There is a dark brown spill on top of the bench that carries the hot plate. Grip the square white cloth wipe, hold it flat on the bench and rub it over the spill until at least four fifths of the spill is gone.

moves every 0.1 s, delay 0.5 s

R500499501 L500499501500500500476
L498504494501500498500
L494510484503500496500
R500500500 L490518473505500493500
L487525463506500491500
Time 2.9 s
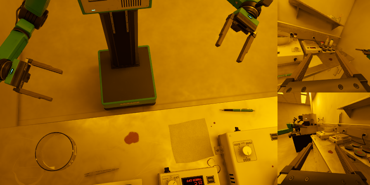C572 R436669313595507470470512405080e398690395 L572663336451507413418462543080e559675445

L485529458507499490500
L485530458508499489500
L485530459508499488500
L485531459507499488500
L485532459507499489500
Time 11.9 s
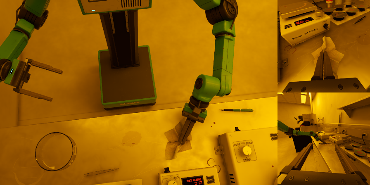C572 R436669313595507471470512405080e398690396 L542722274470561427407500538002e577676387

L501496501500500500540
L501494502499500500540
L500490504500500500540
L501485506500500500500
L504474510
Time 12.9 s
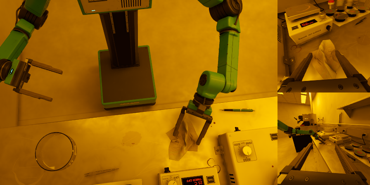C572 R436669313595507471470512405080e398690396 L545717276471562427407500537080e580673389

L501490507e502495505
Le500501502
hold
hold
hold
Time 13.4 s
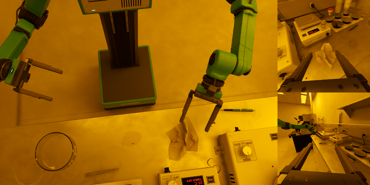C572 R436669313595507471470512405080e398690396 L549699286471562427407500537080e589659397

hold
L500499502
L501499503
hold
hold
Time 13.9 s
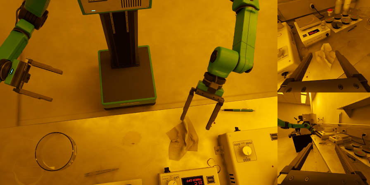C572 R436669313595507471470512405080e398690396 L549697287471562427407500537080e590657399

hold
hold
hold
hold
hold
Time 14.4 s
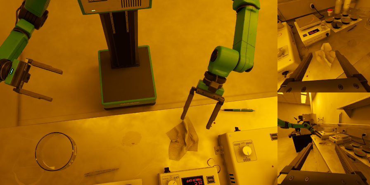C572 R436669313595507471470512405080e398690396 L549697287471562427407500537080e590656399

hold
hold
hold
hold
hold
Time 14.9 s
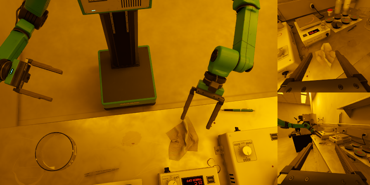C572 R436669313595507471470512405080e398690396 L549697287471562427407500537080e590656399

hold
hold
hold
hold
hold
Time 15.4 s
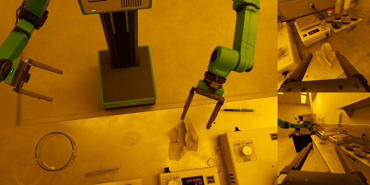C572 R436669313595507471470512405080e398690396 L549697287471562427407500537080e590656399

hold
hold
hold
hold
hold
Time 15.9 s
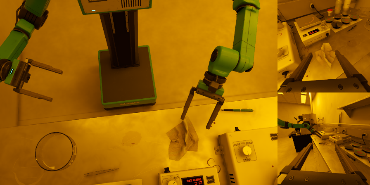C572 R436669313595507471470512405080e398690396 L549697287471562427407500537080e590656399

done
